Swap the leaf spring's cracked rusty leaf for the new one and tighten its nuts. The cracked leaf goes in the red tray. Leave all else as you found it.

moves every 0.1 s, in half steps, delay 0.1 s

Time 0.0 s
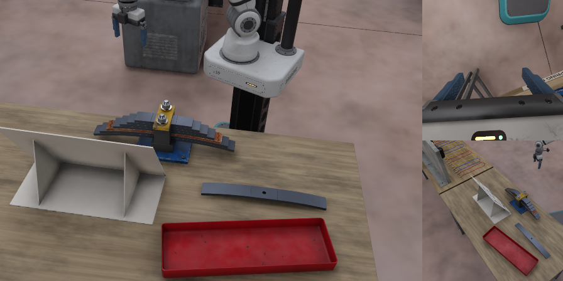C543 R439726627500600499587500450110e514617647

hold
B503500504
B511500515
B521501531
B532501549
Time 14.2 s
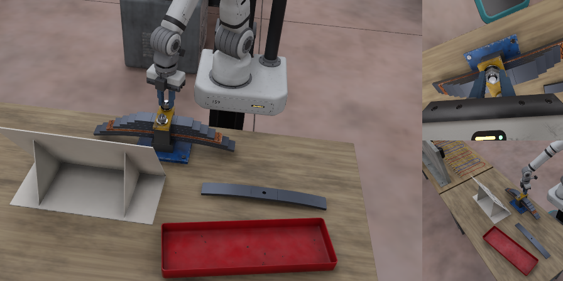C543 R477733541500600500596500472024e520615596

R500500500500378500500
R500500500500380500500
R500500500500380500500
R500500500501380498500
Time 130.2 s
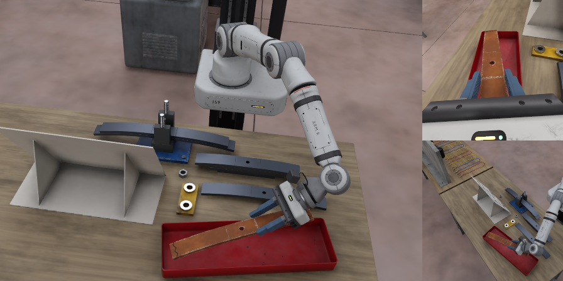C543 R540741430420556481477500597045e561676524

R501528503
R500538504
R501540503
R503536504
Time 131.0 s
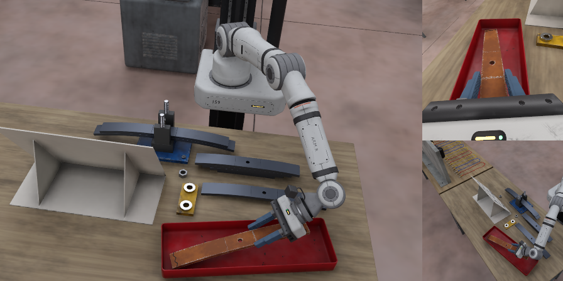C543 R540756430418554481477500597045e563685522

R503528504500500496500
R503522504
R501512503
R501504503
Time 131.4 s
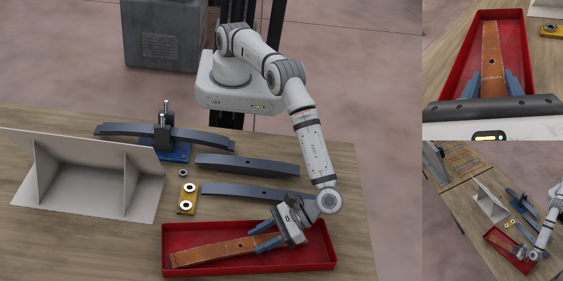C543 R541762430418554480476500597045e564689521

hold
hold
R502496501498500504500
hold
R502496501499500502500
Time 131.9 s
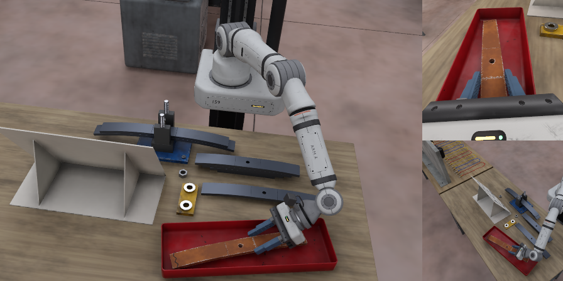C543 R541763430418554480476500597045e564689521

hold
R502496501498500504500
hold
hold
hold
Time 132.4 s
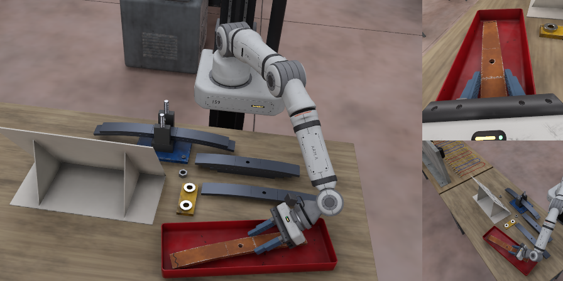C543 R541763430418553480476500597045e564690521

R499498502501500498513
hold
hold
hold
R500500500501500498500
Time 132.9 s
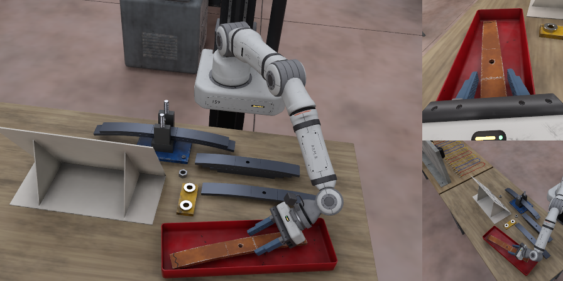C543 R541762431418554480476500597055e564689521

R500492500501500494500
R501478503
R506458514500504500500
R514450531501508503508
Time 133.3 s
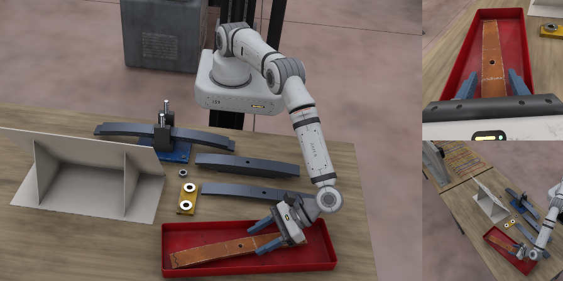C543 R541761431419556480476500597058e563687521

R527456555499512506500
R536470577498518508500
R545488595499522511500
R549500606499526511500
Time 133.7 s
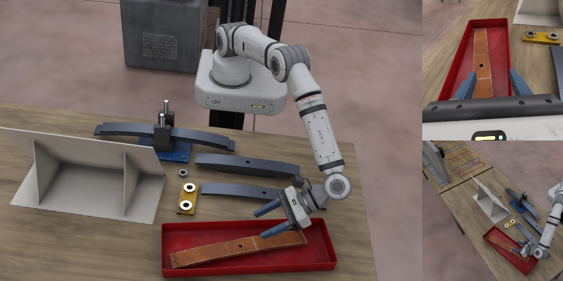C543 R546752441416553486484500599066e567678525

R550506613498526513500
R551508611500526513500
R548510603501524512500
R542512589502522510500
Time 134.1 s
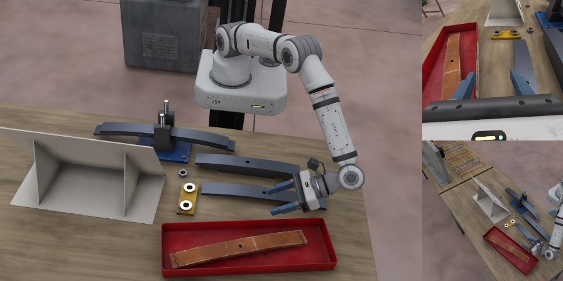C543 R554753459412547498498500600066e574674530

R531508566501516507500
R519506543502512505500
R510502520
R503502508
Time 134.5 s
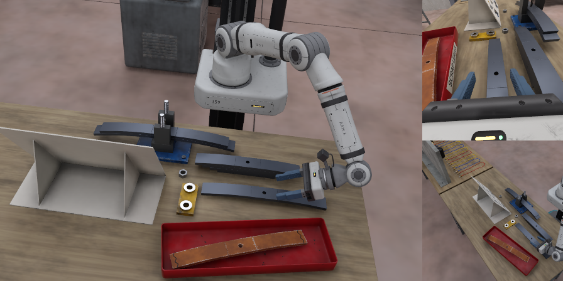C543 R562755476409541511512500599066e580674533

hold
hold
R500502500
R500508500
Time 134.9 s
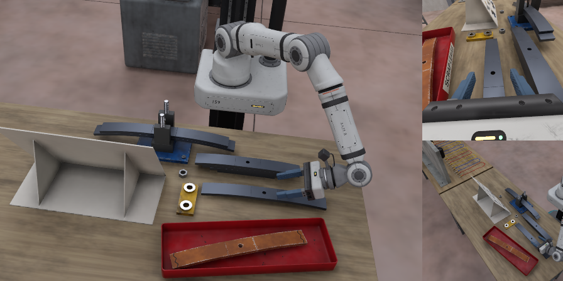C543 R563755477409541512513499599066e580675533

R500516500
R500528500497500501500
R501536498
R501532498
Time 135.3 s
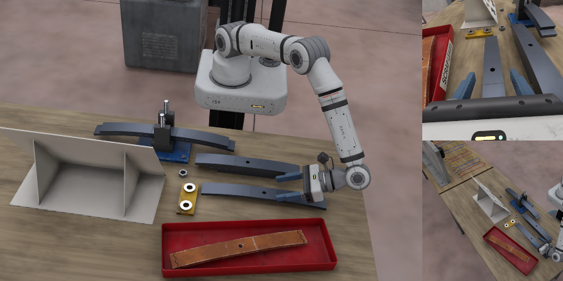C543 R563758477409540512513500599066e580677532

R500522500500500500460
R499512502500500500460
R499508502500500500460
R500504500500500500460
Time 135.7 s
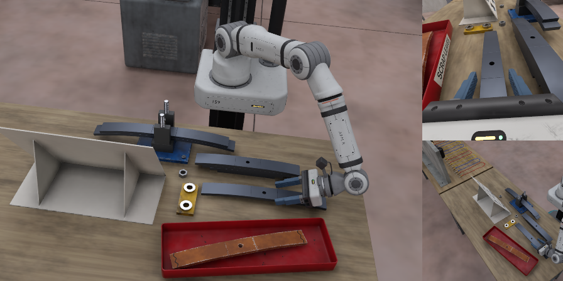C543 R563763477409540512513500599055e581680531

R500502500500500500460
R500502500500500500460
R500502500500500500490
R500502500500500500490
R500502500500500500490
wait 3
R500494500
R500482500
R496456503
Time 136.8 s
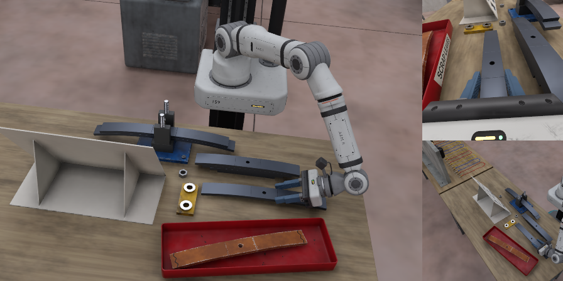C543 R563763477409540512513500599045e581680531

R492428507
R478410518
R462406528
R443410541
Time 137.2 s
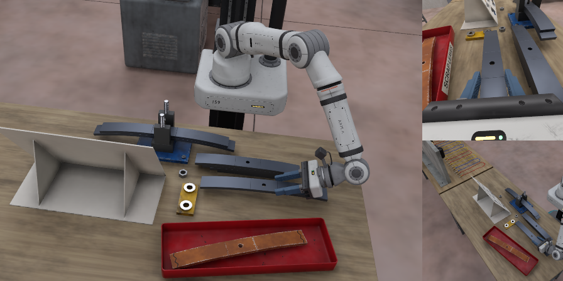C543 R561753478410543511513500599045e578670534

R427418551
R418428560501502507500
R415430561
R417428562
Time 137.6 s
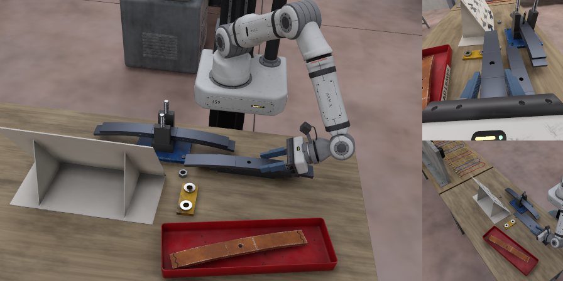C543 R547739487410543511512501599045e569652542

R417428562501502507500
R416430560
R416432560
R414438563
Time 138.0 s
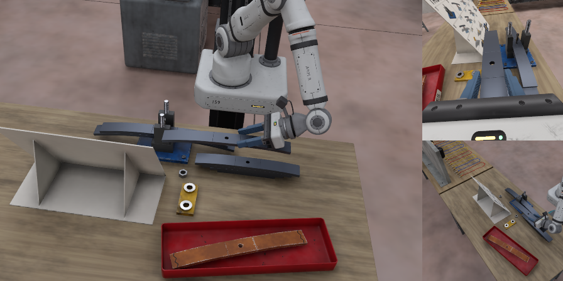C543 R530726499410542511512501599045e558636553

R411448566501502507500
R408460567
R405470568
R405476570
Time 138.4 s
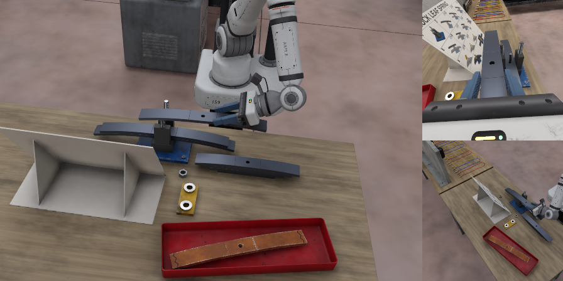C543 R512717512410542511512501599045e547625566

R405480570
R412492564
R422506556
R444534542
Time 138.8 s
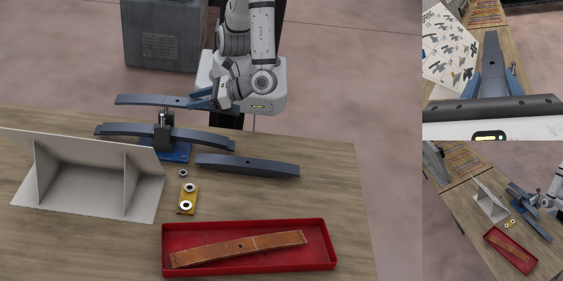C543 R495715524410542511512501599045e538619577

R466556526
R486570511
R496568503
R501550503
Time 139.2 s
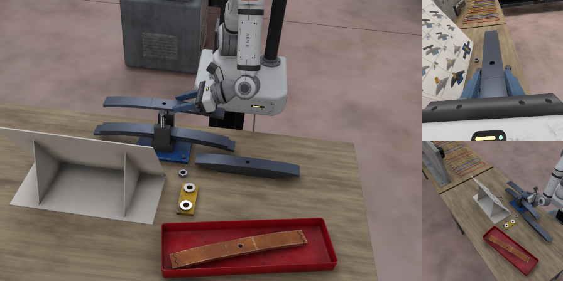C543 R484726531410542512513501599045e535622571

R502528501502500505500
R502508501
hold
hold
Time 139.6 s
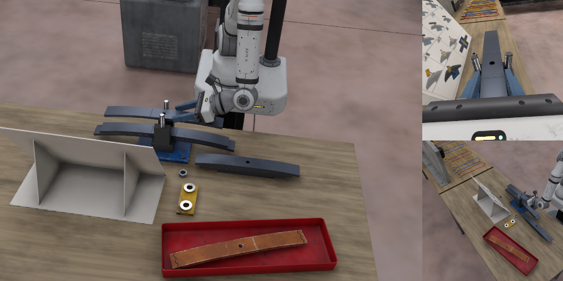C543 R484734531410541512513500599045e536626563

hold
R502492501501500507500
R502492501500500509500
R502496501
R502500501501500507500
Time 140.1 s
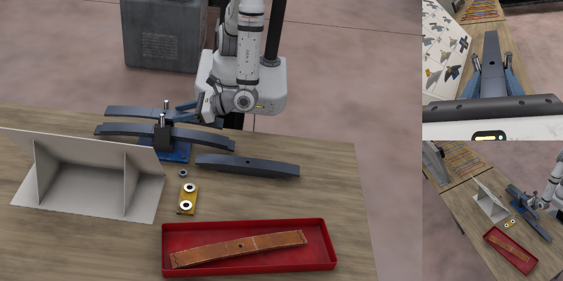C543 R484734531409540512513500599045e536626562

R502506501
R502512501
R502518501
R501524503
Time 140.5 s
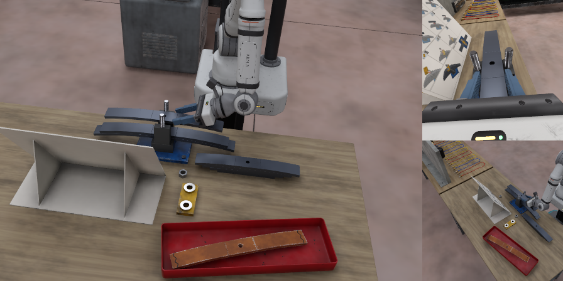C543 R484737531409540512513500599045e536628560

R501534503
R502540501
R502540501
R502532501
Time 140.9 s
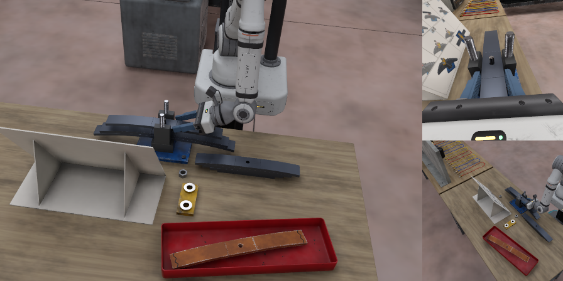C543 R484744531409539512513500599045e537633552

R501518503500500504500
R501506503
hold
hold
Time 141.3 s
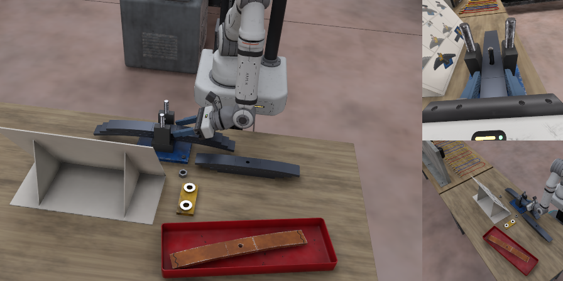C543 R484749531409540512513501599045e537637548

R502496501
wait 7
R502494501500500504513
R500500500500500500500
hold
hold
hold
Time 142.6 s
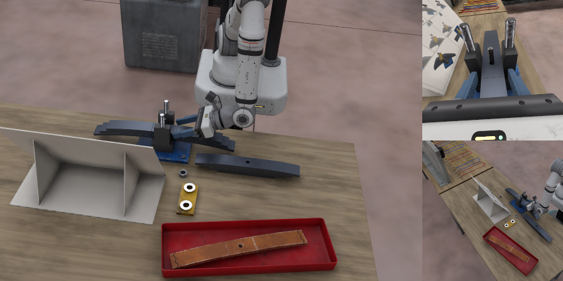C543 R484749531409540512513501599058e537636548

R502492501500500500500
R499480502
R504460500
R513442495500500500508
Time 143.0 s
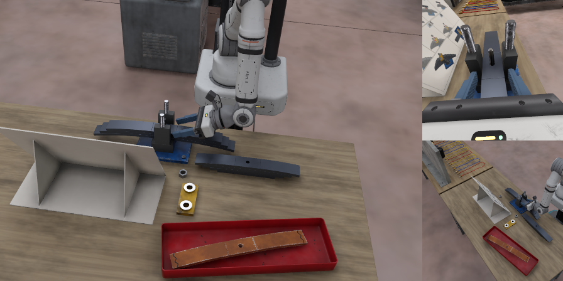C543 R485748531409540512513500599058e537635550

R536444486
R558462477
R583490466
R600510457
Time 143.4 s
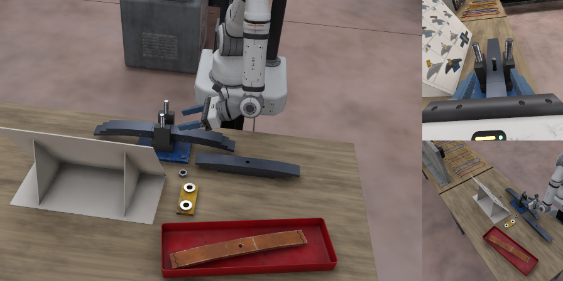C543 R491738529409540512513501599066e540629558

R609522457
R610526455
R610526455
R610526455
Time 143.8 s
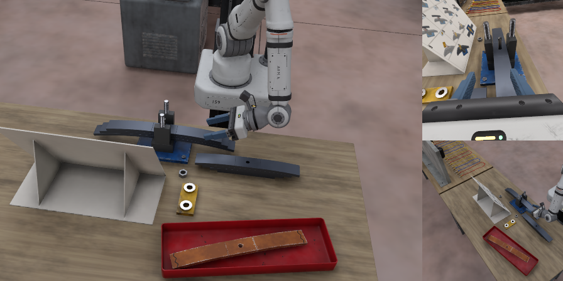C543 R512741520409540512513500599066e553635553

R610526455
R610526455
R606526455
R597524460
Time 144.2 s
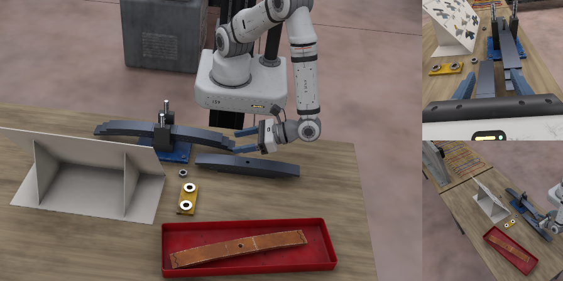C543 R534746512409540512513500599066e566644548

R577520468
R553514477
R528508487
R512502494
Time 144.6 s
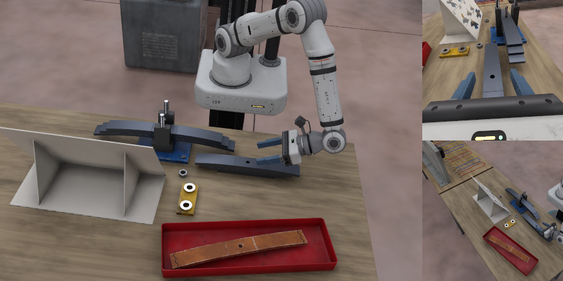C543 R550750505409540512513500599066e575652545

hold
hold
hold
R498508499
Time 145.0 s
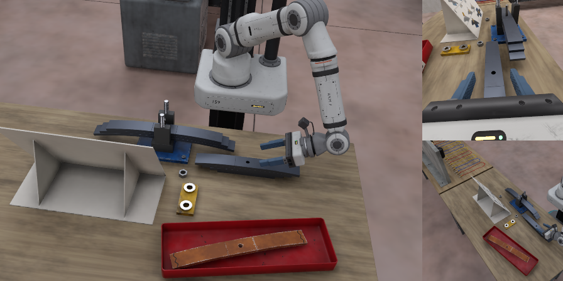C543 R552750504409540512513500599066e576653545

R497518501
R499532502
R499538502
R500534500
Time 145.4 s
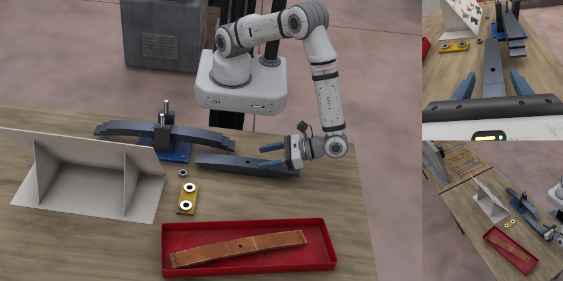C543 R552754504409540512513500599066e577655543

R498522499500500500460
R500512500500500500460
R500506500500500500460
R500502500500500500460
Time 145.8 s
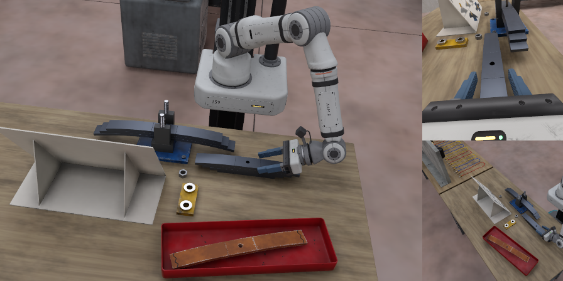C543 R552759504409540512513500599054e578659541

R500502500500500500460
R500502500500500500490
R500502500500500500490
R500502500500500500490
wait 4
R500494500
R499484502
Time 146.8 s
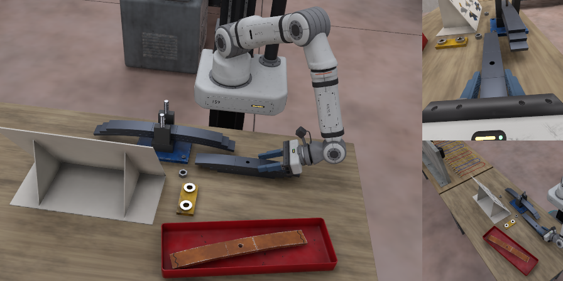C543 R552759504409540512513500599045e578659541

R495460502
R489434504
R477410511
R466398515
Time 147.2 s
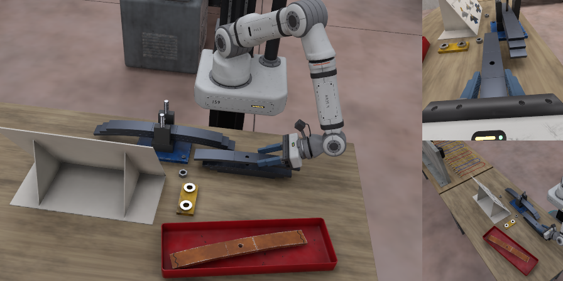C543 R550751505410543512513500599045e575653544

R453392520
R444394524
R441400527501502507500
R439400526
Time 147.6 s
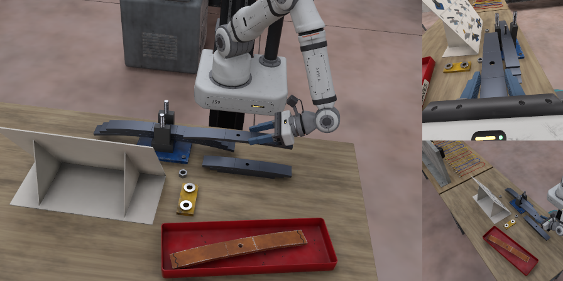C543 R542734508410542512513500599045e566639554

R434408526
R429420528
R419444534
R411464537
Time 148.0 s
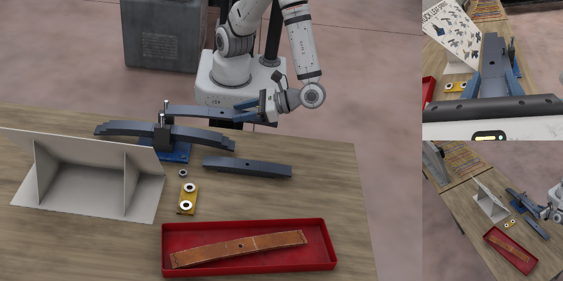C543 R526715514410542512513500599045e555627566

R402484542
R398494542
R394500545
R395504543
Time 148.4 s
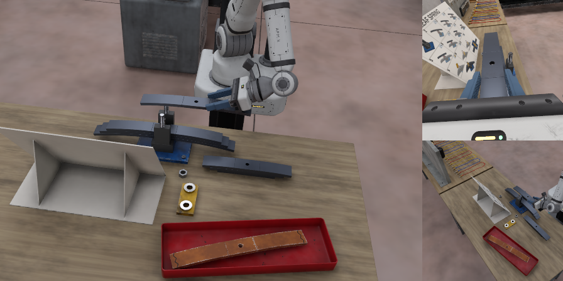C543 R509713521410542512513500599045e545621574

R403512540
R416524535
R441542525
R463560518
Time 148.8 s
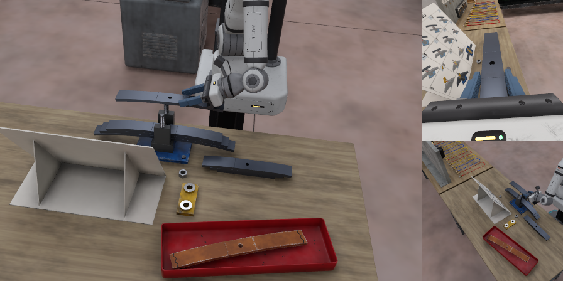C543 R489717529410541512513500599045e537619578

R485568508
R496566503
R502548501
R502528501
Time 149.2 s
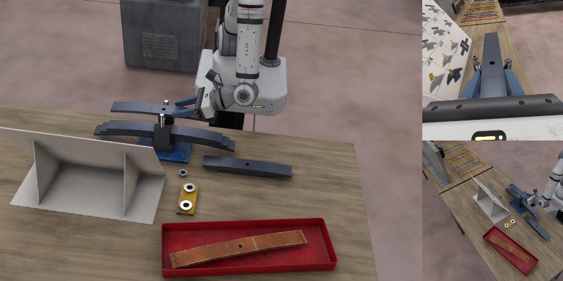C543 R484730531410541512514500599045e535624567

hold
R502498501
hold
R502494501501500507500
hold
